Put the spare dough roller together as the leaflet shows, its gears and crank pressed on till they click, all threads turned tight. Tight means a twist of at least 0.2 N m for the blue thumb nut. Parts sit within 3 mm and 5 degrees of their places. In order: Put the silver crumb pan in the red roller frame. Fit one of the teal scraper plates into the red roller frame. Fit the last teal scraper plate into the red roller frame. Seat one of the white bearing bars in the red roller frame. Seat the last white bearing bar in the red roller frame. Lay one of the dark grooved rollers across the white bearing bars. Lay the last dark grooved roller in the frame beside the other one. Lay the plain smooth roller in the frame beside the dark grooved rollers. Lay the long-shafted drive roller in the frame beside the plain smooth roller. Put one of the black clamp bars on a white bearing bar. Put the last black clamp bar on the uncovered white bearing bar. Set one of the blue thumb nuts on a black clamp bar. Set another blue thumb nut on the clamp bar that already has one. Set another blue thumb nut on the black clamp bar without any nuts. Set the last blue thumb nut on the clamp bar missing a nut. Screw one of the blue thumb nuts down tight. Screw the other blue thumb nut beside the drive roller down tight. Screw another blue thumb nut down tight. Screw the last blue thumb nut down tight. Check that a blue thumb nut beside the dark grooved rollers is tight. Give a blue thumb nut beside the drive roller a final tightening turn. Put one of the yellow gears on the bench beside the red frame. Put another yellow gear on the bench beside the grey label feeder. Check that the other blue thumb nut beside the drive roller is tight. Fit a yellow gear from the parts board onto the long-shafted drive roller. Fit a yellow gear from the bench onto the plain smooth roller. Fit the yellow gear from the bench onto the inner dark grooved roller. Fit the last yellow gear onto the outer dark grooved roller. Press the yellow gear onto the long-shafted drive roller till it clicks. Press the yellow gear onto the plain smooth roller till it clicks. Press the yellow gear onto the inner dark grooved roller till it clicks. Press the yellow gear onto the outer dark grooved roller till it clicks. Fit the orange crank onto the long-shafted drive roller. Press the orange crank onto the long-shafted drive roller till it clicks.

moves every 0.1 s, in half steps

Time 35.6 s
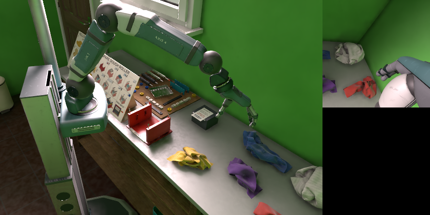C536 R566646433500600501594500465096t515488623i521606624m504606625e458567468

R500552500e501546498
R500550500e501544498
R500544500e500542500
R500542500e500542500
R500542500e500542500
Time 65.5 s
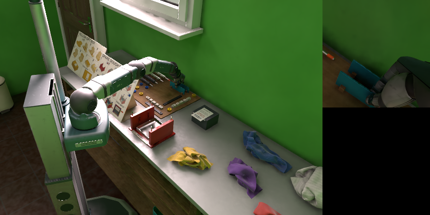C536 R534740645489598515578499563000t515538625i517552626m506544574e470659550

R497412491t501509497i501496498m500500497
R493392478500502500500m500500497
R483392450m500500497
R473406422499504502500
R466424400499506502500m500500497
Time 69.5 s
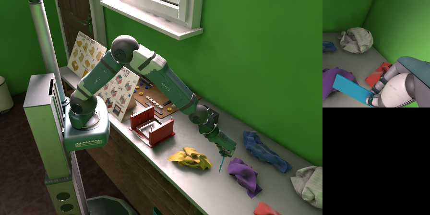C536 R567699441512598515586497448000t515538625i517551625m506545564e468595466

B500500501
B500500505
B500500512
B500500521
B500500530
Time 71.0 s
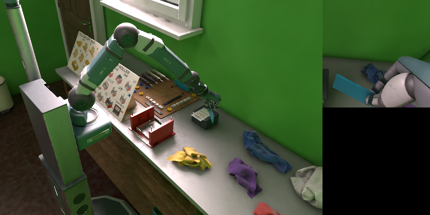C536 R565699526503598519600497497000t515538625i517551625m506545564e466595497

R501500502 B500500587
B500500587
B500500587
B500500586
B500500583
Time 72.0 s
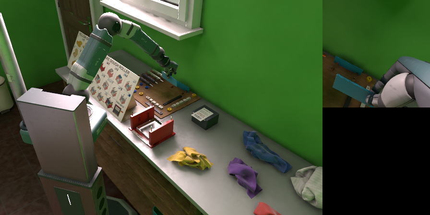C536 R517699603493598518587497549000t515538625i517551625m506545564e446595529

B500500551
B500500543
B500500536
B500500527
R502500500 B500500519
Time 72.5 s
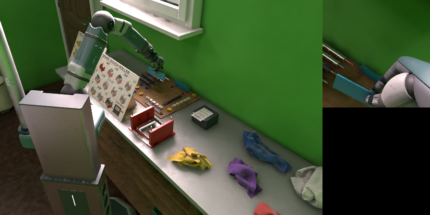C536 R496699619491598517578497562000t515538625i517551625m506545564e438595534

R502500499 B500500509
R502500499 B497500503
B488500499
B476500499
B463500499
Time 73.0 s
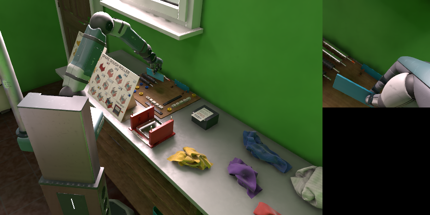C536 R495699614491598516578497563000t515538625i517552626m506545564e437595530

B453500500
B444500500
B438500500
B433500499
B431500499
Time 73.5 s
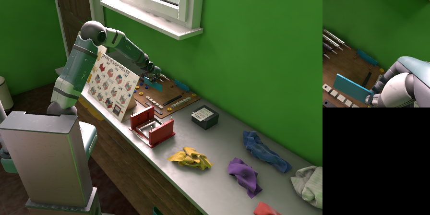C536 R491699583491598516578497563000t515538625i517552626m506545564e434595502

B432500499
B435500500
B440500500
B447500500
B457500499
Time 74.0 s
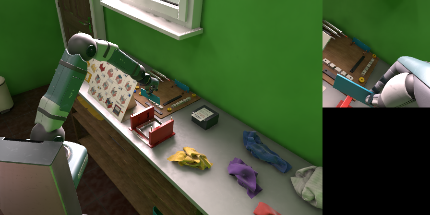C536 R488698554491598517578497563000t515538625i517552626m506545564e430595469

B468500499
B480500500
hold
hold
hold
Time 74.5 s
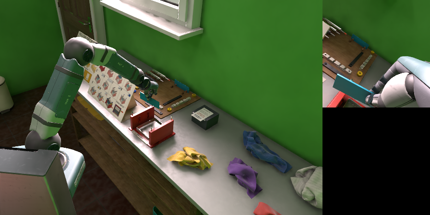C536 R487699545491598517578497562000t515538625i517552626m506545564e429595460

hold
hold
E497500
E480495
E451487
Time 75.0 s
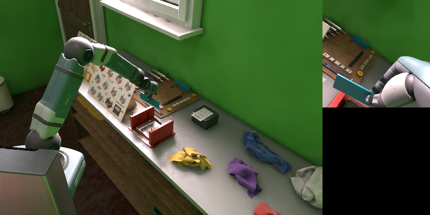C536 R487699545491598516578497563000t515538625i517552626m506545564e429595460

E416477
E385469
E366463
E363462
E375466
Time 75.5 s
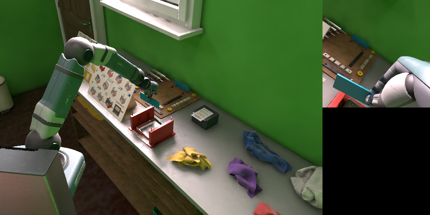C536 R487699545491598516578497563000t515539625i517552626m506545564e429595460

E403473
E439483
hold
hold
hold
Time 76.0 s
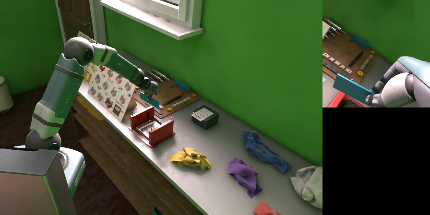C536 R487699545491598516578497563000t515539625i517552626m506545564e429595460

hold
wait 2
R510520497500504503500
R523540494500506503500
R538560493498510504500
R541568490499512506500
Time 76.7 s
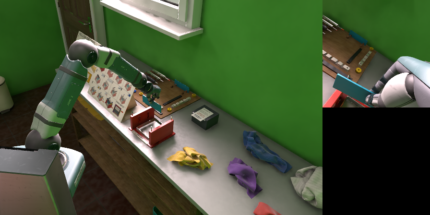C536 R492706544489598516580499559000t515539625i517552626m506545564e433599463

R535562490499510506500
R528546490500508503500
R516524495
hold
hold
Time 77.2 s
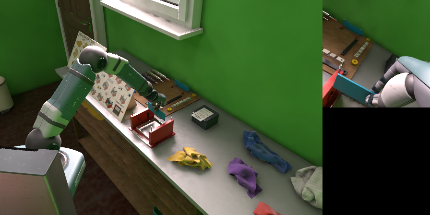C536 R497716543488598517584501555000t515539625i517552626m506545564e439605466

hold
hold
R501500502496496501500
R502502503492492499500
R502502506489490499500
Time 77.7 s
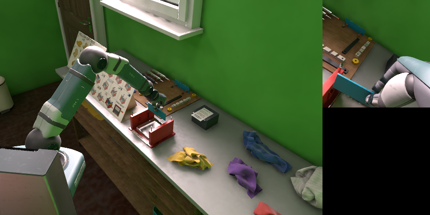C536 R498716543487598512582503558000t515539625i516552626m506545564e439605467

R502504506492490499500
R500510503494492499500
R500516500
R498512501
R498506504
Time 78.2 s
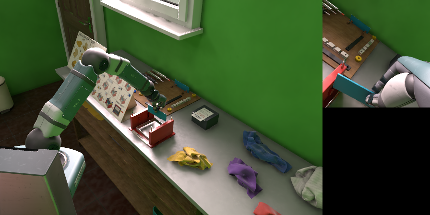C536 R498719543487599508579505561000t515539625i516552626m506545564e440608468

R497502505
R495500504
R498502501503502500500
R499504498506504501500
R501508494507508502500
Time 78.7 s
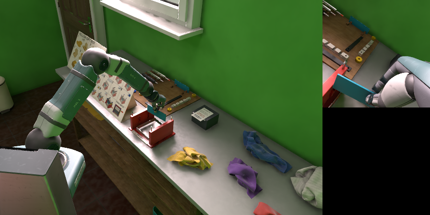C536 R497719544487599511580504559000t515539625i516552626m506545564e440608469

R501510494508510501500
R502514493508510501500
R502516493
R502520496503504500500
R502524499
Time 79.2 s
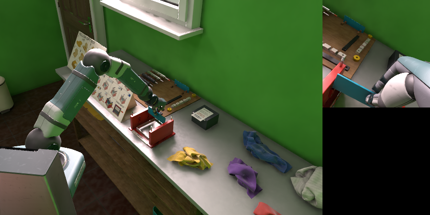C536 R497724543487598517584502554000t515539625i516552626m506545564e441609469

R500528500
R500530500
R500528500
R500524500
R500518500
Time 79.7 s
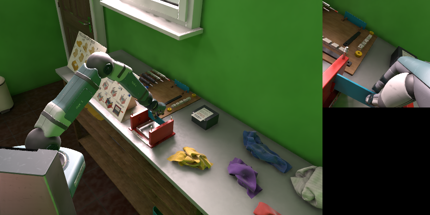C536 R497730543487598517584502554000t515539625i516552626m506545564e443613471

R503512500
hold
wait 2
Rt501505499i500498500
Rt500501500i500501500
Rt500498500i500502500
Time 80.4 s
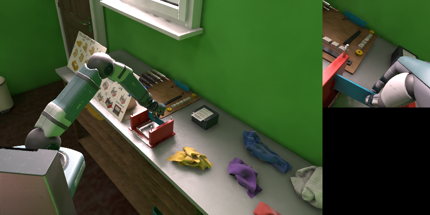C536 R498731543487598517584502554000t515538625i516553626m506545564e444614472

Rt500496499i499504500
Rt500493499i499509500m500500502
Rt500493499i499508500m500498504
Rt500497500i499505500m500499504
Rt500501500m500500502
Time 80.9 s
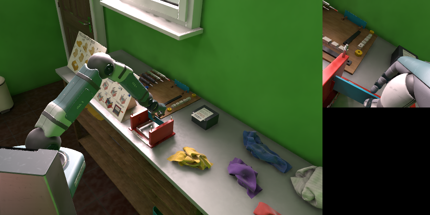C536 R498731543487598517584502554007t515531624i516560626m506543567e444614472

Rm500499504
hold
Rm500499504
hold
Rm500501502
R500486500
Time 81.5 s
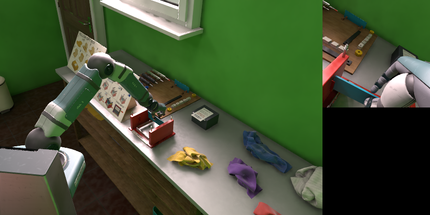C536 R498731543487598517584502554005t515532624i515561626m506542573e444614472

R500464500
R509442511499498498500m500501501
R525430531499494496500
R542426553500490490500
R554428567500488487500
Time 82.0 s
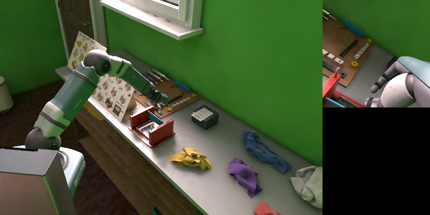C536 R501719547489598516583500556005t515532624i515561626m506544574e442610470

R554436564500490490500
R544450552501492492500
R527468534501494494500
R512484516
R502496503
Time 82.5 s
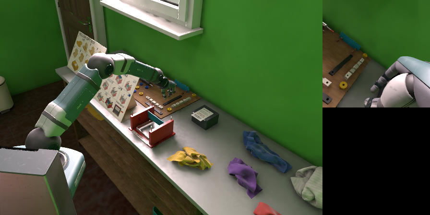C536 R512706560495599515578494563005t515532624i515561626m506544574e444615472

hold
hold
B500500505
B500500518
R498500501 B500500535
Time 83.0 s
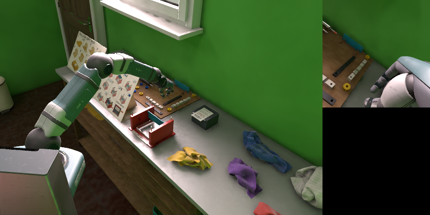C536 R507706563495599515576494565005t515532624i515561626m506544574e442614473

B500500542
R497500500 B500500535
B501500518
R503500498 B506500504
R503500501500500500500 B515500498
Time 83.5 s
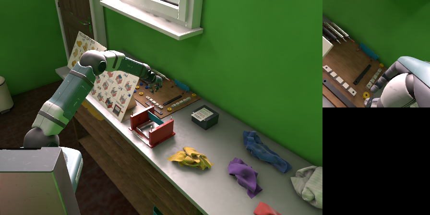C536 R494706573494599515570494571005t515532624i515561626m506544574e435614478

B526500498
B538500499
B548500500
R501502502 B556500500
B562500500
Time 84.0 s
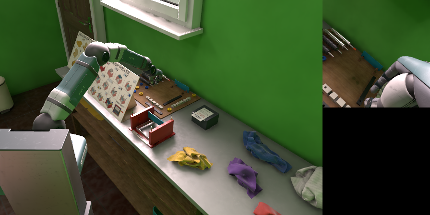C536 R494706595494599515570494571005t515532624i515561626m506544574e436614498

B567500500
B570500500
B571500500
B570500499
B567500499
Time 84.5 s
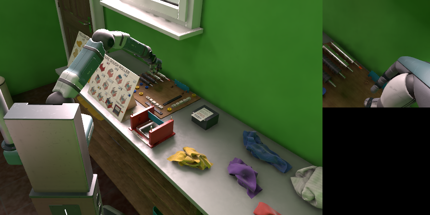C536 R495706631494599515571494571005t515532624i515561626m506544574e436614533

B563500499
B556500500
B548500500
B539500500
B528500500
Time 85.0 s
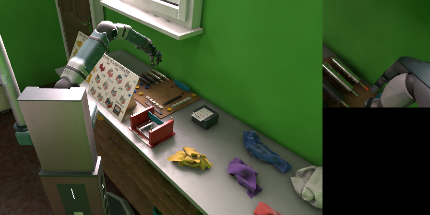C536 R495706657494599514571494571005t515532624i515561626m506544574e436614561

B517500500
B507500497
B501500486
B499500467
R503500498 B499500450
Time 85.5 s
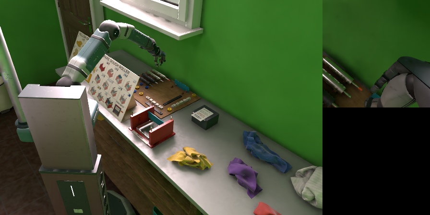C536 R504706653495599515575494566005t515532624i515561626m506544574e439614564

B500500441
B500500443
B500500454
B500500473
R499500501
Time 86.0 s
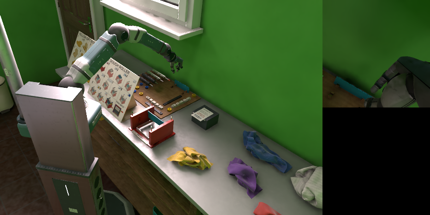C536 R528706634497599516584494554005t515532624i515561626m506544574e450614555

R497500503
hold
hold
hold
R510520513500498497500t500499500i500501500
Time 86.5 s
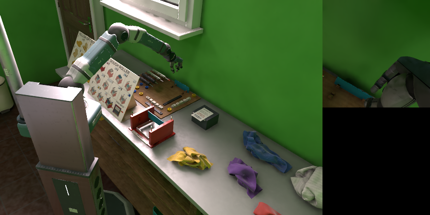C536 R528706635497599516584494554005t515532624i515561626m506544574e450614555

R521542527499494496500
R535568541499492493500
R542580551500492492500
R543586553500490489500
R542582551500490489500
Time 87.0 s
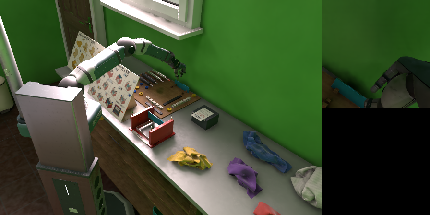C536 R537725646503599514579489561007t515531624i515562626m506544574e457635563

R535570544500492492500
R527552533500494494500
R514526517
hold
R500498500501500499500
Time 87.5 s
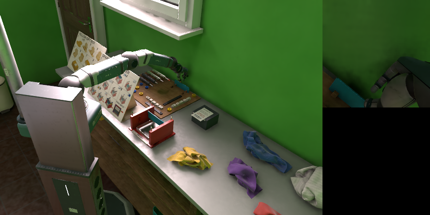C536 R542734652506599514576487563007t515531624i515562626m506544574e460656566

R500500500501500499500
hold
hold
R500516497
R500532497
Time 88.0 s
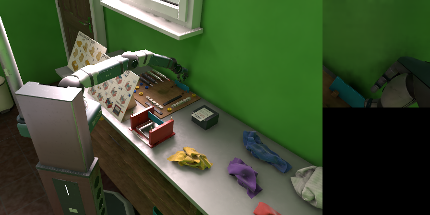C536 R542736652506599514576486563007t515531624i515562626m506544574e460656566

R501542499
R500536500
R500522500
R500506500503502500500
hold
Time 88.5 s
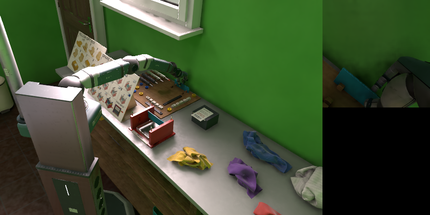C536 R542742652506599515577486562007t515531624i515562626m506544574e460662566

R500500500500500500500
hold
hold
Rt500505500i500494500
hold
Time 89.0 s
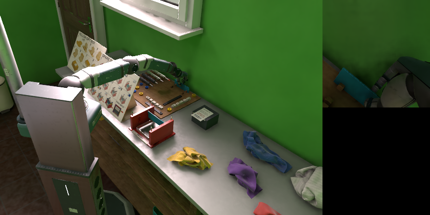C536 R542742652506599515577486563003t515533624i516559626m506544574e460662566

Ri501494500
Rt500504500i501493499
Rt500504500
Rt500504500
Rt500501499
